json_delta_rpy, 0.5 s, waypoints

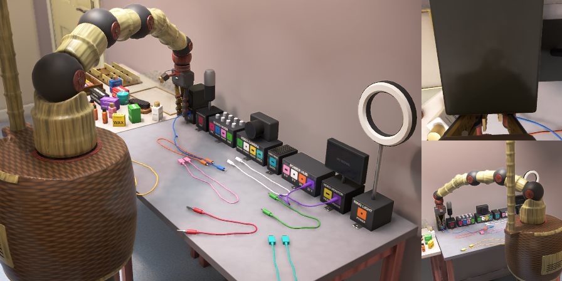R 724 442 853, 1 0 -100, -5 -100 0, 11. Base. Camera -466 -1246 1697, 56 71 -43, 79 -62 0

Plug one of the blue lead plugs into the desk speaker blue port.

{"arm": {"position": {"x": -0.2, "y": -0.2, "z": -0.8}, "rotation": {"roll": 0.0, "pitch": 0.2, "yaw": -0.5}, "grip": 0.19}, "base": {"forward": -0.1, "left": 0.0, "turn_left": 0.0}}
